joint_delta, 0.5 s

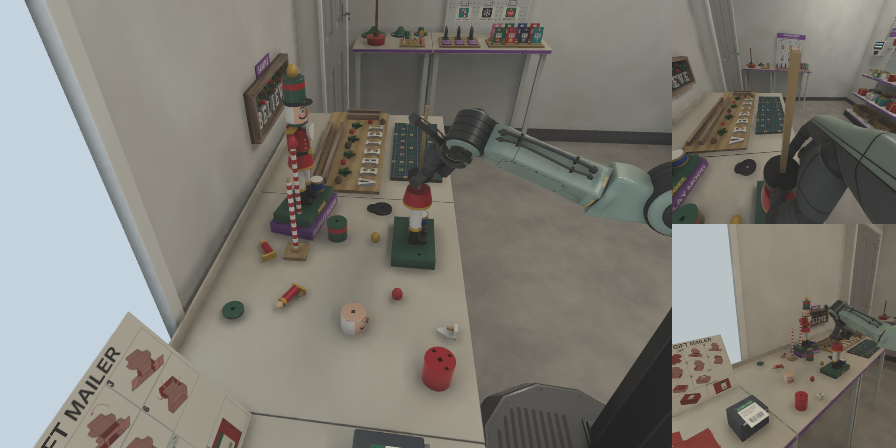R joints 11 -2 109 -42 -86 106, 508 -232 219, 47 -19 -86, -38 -93 0, 34, tips 21 21 134, 21 94 137, 8 54 76, -14 51 68. Torso joints 840. Base. Camera 514 651 739, 18 -77 -61, -98 -20 -3

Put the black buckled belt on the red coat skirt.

R500493455497539534485t500505499i500495499m500499501r500500500 B500500500
